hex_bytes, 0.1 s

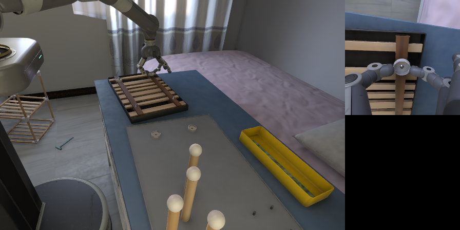R -93 532 1190, 5 100 2, 89 -5 46, 29, tips 0 -29 158, 30 111 168, 0 24 160, -30 110 168. Base. Camera 1366, 4 57 82, 100 -7 0

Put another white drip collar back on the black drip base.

7FD7FC820800800800E71800800800800800800800800800800800800800800800
